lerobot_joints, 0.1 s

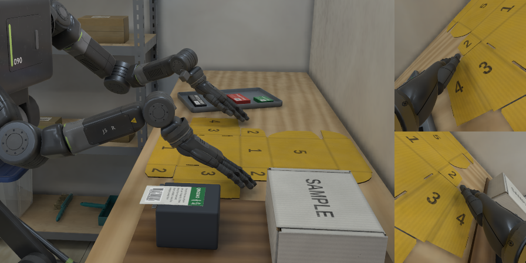R joints 49 16 -27 72 29 -72 4, 640 -168 822, 0 0 -100, 96 28 0, 28, tips 56 104 74, 26 141 100, 4 154 102, -17 145 98, -40 123 85. L joints 30 40 -20 99 30 -77 28, 539 329 823, -1 0 -100, -99 -12 1, 28, tips 55 -104 74, 26 -140 101, 5 -153 102, -17 -145 98, -40 -123 85. Torso joints 271. Base. Camera 890 -1153 1302, -25 91 -32, 96 27 1
{"right_j1.pos": 48.6, "right_j2.pos": 15.8, "right_j3.pos": -26.7, "right_j4.pos": 72.3, "right_j5.pos": 28.6, "right_j6.pos": -71.6, "right_j7.pos": 4.0, "right_grip.pos": 30, "right_thumb_x.pos": 56.0, "right_thumb_y.pos": 103.9, "right_thumb_z.pos": 74.3, "right_index_x.pos": 26.3, "right_index_y.pos": 141.0, "right_index_z.pos": 100.2, "right_middle_x.pos": 4.2, "right_middle_y.pos": 153.6, "right_middle_z.pos": 101.6, "right_ring_x.pos": -17.3, "right_ring_y.pos": 144.7, "right_ring_z.pos": 97.8, "right_little_x.pos": -40.3, "right_little_y.pos": 122.8, "right_little_z.pos": 85.2, "left_j1.pos": 30.5, "left_j2.pos": 39.8, "left_j3.pos": -20.0, "left_j4.pos": 99.1, "left_j5.pos": 29.8, "left_j6.pos": -77.4, "left_j7.pos": 28.4, "left_grip.pos": 29, "left_thumb_x.pos": 55.4, "left_thumb_y.pos": -103.6, "left_thumb_z.pos": 74.5, "left_index_x.pos": 26.4, "left_index_y.pos": -140.4, "left_index_z.pos": 100.9, "left_middle_x.pos": 4.6, "left_middle_y.pos": -153.1, "left_middle_z.pos": 102.2, "left_ring_x.pos": -17.5, "left_ring_y.pos": -145.1, "left_ring_z.pos": 97.6, "left_little_x.pos": -40.1, "left_little_y.pos": -122.8, "left_little_z.pos": 85.1, "t1.pos": 270.8, "forward.pos": 0.0, "left.pos": 0.0, "turn_left.pos": 0.0}

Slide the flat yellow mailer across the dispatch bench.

{"right_j1.pos": 47.3, "right_j2.pos": 15.7, "right_j3.pos": -26.9, "right_j4.pos": 71.7, "right_j5.pos": 28.2, "right_j6.pos": -69.7, "right_j7.pos": 3.7, "right_grip.pos": 29, "right_thumb_x.pos": 55.9, "right_thumb_y.pos": 104.2, "right_thumb_z.pos": 74.5, "right_index_x.pos": 27.2, "right_index_y.pos": 143.4, "right_index_z.pos": 96.8, "right_middle_x.pos": 4.0, "right_middle_y.pos": 152.9, "right_middle_z.pos": 102.2, "right_ring_x.pos": -17.2, "right_ring_y.pos": 144.8, "right_ring_z.pos": 97.6, "right_little_x.pos": -40.3, "right_little_y.pos": 122.8, "right_little_z.pos": 85.2, "left_j1.pos": 28.8, "left_j2.pos": 39.5, "left_j3.pos": -20.2, "left_j4.pos": 98.4, "left_j5.pos": 28.8, "left_j6.pos": -75.3, "left_j7.pos": 28.5, "left_grip.pos": 29, "left_thumb_x.pos": 56.2, "left_thumb_y.pos": -103.8, "left_thumb_z.pos": 74.2, "left_index_x.pos": 26.9, "left_index_y.pos": -143.1, "left_index_z.pos": 97.2, "left_middle_x.pos": 4.8, "left_middle_y.pos": -153.1, "left_middle_z.pos": 102.0, "left_ring_x.pos": -17.4, "left_ring_y.pos": -145.0, "left_ring_z.pos": 97.6, "left_little_x.pos": -40.2, "left_little_y.pos": -122.8, "left_little_z.pos": 84.9, "t1.pos": 270.8, "forward.pos": 0.0, "left.pos": 0.0, "turn_left.pos": 0.0}
